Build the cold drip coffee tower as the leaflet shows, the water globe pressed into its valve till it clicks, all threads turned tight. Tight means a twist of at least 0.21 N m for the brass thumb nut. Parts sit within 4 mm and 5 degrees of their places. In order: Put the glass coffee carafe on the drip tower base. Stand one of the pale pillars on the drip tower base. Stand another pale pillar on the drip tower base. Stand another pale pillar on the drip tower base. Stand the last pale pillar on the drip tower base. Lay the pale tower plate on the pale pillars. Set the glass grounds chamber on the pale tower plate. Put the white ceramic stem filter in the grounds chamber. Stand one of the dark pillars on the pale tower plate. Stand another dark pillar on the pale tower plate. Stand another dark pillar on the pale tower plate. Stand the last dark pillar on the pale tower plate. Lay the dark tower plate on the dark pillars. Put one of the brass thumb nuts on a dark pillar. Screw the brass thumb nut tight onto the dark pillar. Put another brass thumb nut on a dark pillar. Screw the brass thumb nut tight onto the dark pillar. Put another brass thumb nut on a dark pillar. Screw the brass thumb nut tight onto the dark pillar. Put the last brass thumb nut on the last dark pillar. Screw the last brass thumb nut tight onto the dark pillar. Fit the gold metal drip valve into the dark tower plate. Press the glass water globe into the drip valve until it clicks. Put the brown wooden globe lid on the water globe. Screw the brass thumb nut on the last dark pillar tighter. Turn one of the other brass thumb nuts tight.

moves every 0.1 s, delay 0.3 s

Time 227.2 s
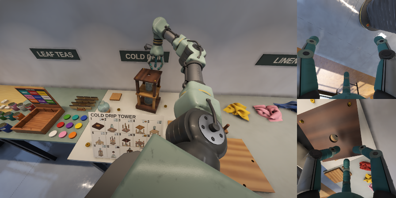C543 R515584416495600497590505543034t500474646i521512645m479512645e553544359 L412582122500600500555500583142t500582647i571459647m429459647e381526184 E443543

B521501558
B518501550
B512501536
R506496496 B505500517
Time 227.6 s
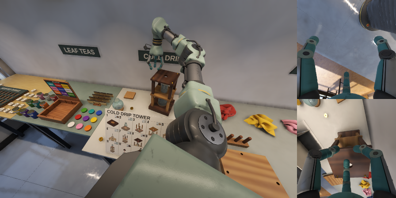C543 R514584416496600497590505543042t500471646i525514647m475515647e555544358 L412582122500600500555500583142t500582647i571459647m429459647e382526186 E443543

hold
hold
hold
hold
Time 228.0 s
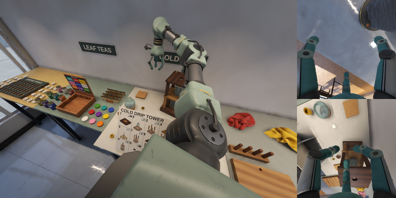C543 R516583416496600497590505543042t500471646i525514647m475515647e554544359 L413582121500600500555500583142t500582647i571459647m429459647e383525183 E443543

hold
hold
hold
hold
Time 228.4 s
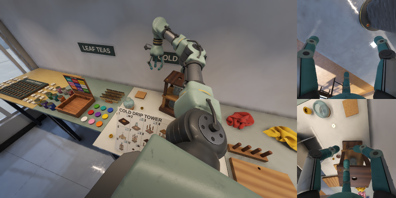C543 R514584416495600497590505543042t500471646i525514647m475515647e551544359 L412582122500600500555500583142t500582647i571459647m429459647e381526184 E443543

hold
hold
hold
hold
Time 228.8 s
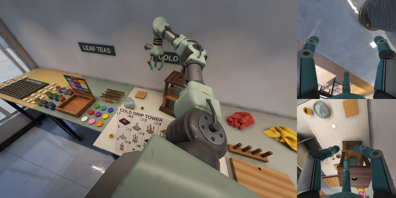C543 R515583416496600497590505543042t500471646i525514647m475515647e552544359 L413582122500600500555500583142t500582647i571459647m429459647e382525183 E443543

R496507496501490500500
R493515493501478500500
R490524490502464501500
R487528489502454501500
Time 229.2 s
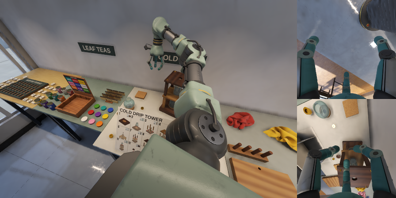C543 R515584416496600497590505543042t500471646i525514647m475515647e552544359 L413582122500600500555500583142t500582647i571459647m429459647e382526183 E443543

R487529489502449501500
R487528490502446501500
R488527490502445501500
R488526490502445501500
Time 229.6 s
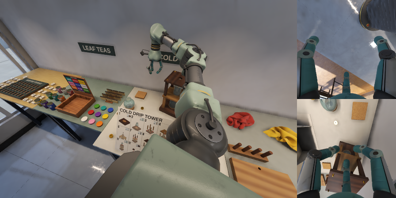C543 R511592414496600498566504575042t500471646i525514647m475515647e554548359 L413582122500600500555500583142t500582647i571459647m429459647e382525183 E443543

R489525490503445501500
R490524491502445501500
R491523491502444501500
R491523492502444501500
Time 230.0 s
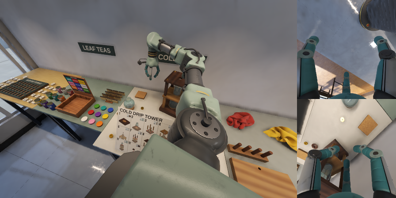C543 R507601411497600498511503599042t500471646i525514647m475515647e554552359 L413582122500600500555500583142t500582647i571459647m429459647e382525183 E443543

R490523492502445501500
R491523492502445501500
R491523492502445501500
R492523492502445500500
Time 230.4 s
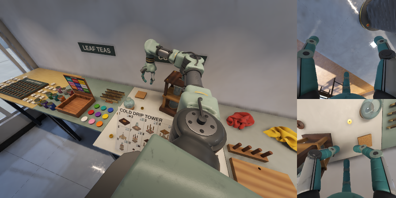C543 R504609409497600498451500587042t500471646i525514647m475515647e555555359 L413582122500600500555500583142t500582647i571459647m429459647e382525184 E443543

R491523492502445500500e494507502
R492523492501444500500e493505502
R492523492501444500500
R492523492501444500500
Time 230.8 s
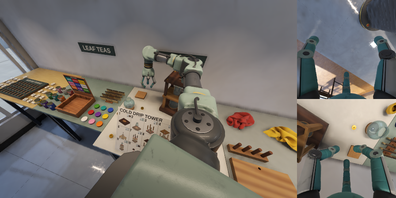C543 R501617407498600499410499543042t500471646i525514647m475515647e554558359 L413582122500600500555500583142t500582647i571459647m429459647e382525183 E443543

R491524492501445500500
R491525492501445500500
R492526492501445500500
R492526492501445500500
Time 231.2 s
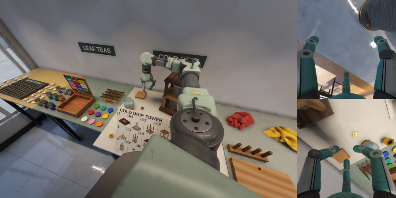C543 R498625404499600499402499482042t500471646i525514647m475515647e553560360 L413582122500600500555500583142t500582647i571459647m429459647e382525183 E443543

R492527491501445500500
R492529491501445500500
R491531491501444500500
R491533491501445500500
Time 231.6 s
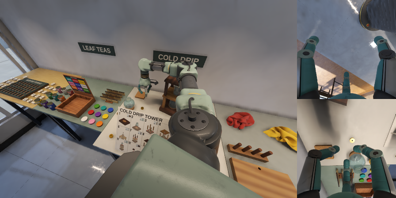C543 R495634402500600499430499429042t500471646i525514647m475515647e551564360 L413582122500600500555500583142t500582647i571459647m429459647e382525183 E443543

R489540490500450500500
R489546489500458500500
R489549488500472500500
R491545489e483520499
